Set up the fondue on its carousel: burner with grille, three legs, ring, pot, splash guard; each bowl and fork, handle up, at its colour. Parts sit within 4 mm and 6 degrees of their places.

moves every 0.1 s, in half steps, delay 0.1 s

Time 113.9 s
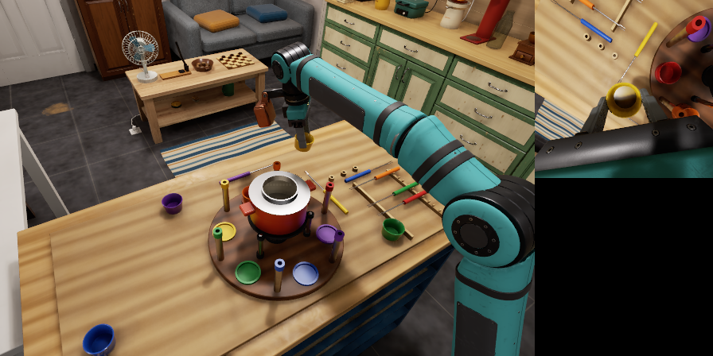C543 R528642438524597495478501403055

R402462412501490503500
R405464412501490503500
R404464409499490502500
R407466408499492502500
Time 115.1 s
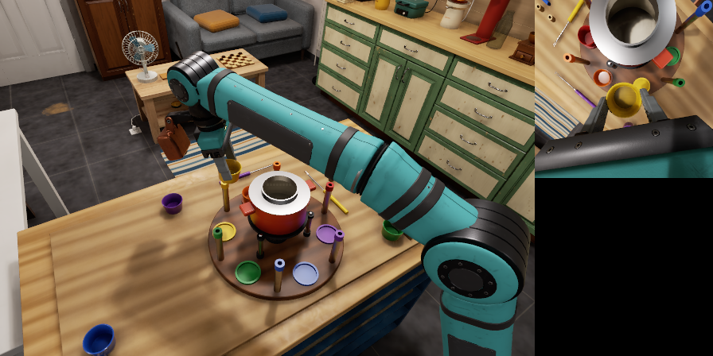C543 R480634390526597499493500400055

R491618456499482490500
R502622468499482490500
R506612480500486493500
R505590489501492496500
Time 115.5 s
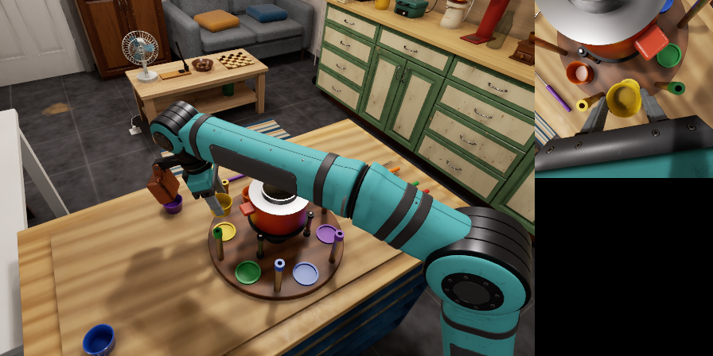C543 R477656382532595502505500400055

R503560495501496498500
R504530498
hold
hold
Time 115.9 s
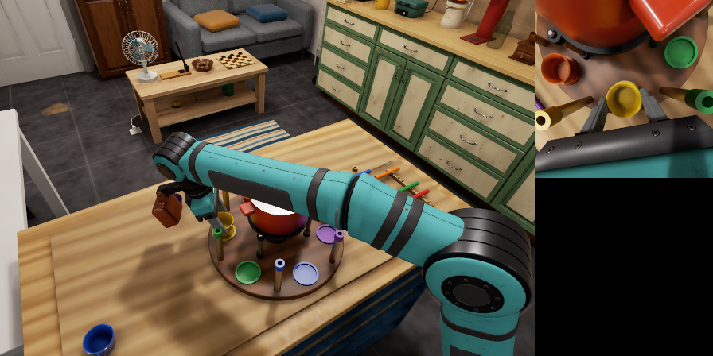C543 R478666381534594503507500400055

hold
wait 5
R504496501
R506496502
hold
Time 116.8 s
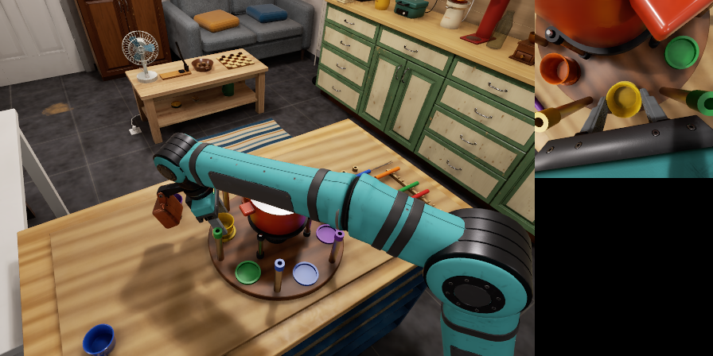C543 R478666381534594503507500400055

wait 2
R502498501
R502502501
R502506501
R503508499
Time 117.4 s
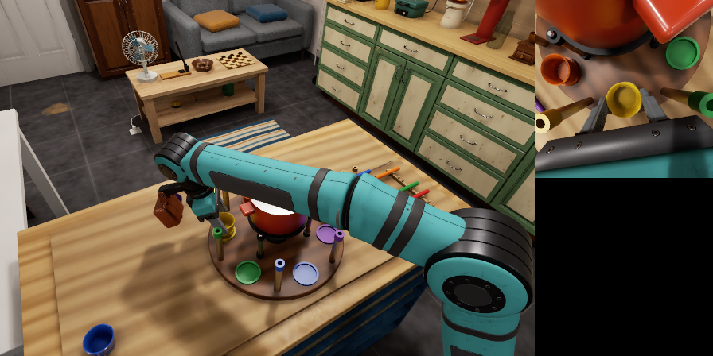C543 R478667382534594503507500400055

R501508498
R501510498
R503510499
R503510499
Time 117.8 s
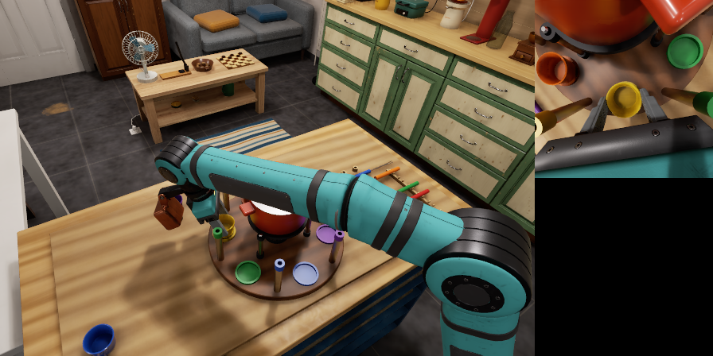C543 R478669381534594503507500400055

R503506499
hold
hold
R503500499500500500514
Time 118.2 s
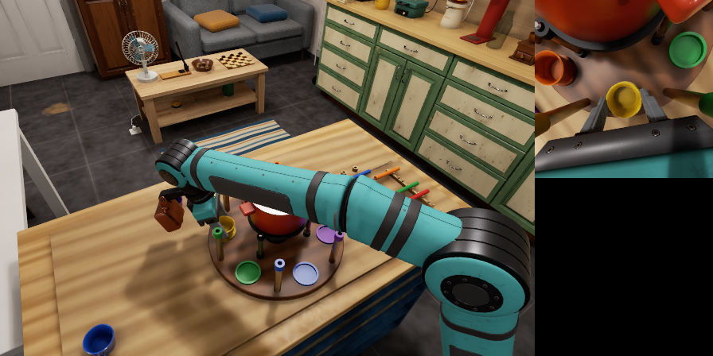C543 R478670381534594503507500400055

hold
hold
hold
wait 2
R503476499
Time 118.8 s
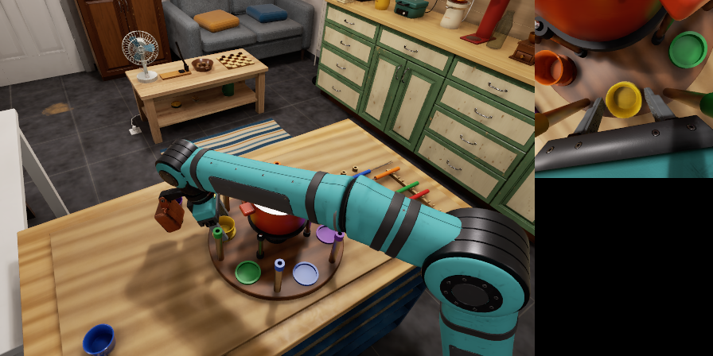C543 R478670381534594503507500400069

R500456500499500502500
R489436510498498511500
R475436520497496519500
R459452530498494529500
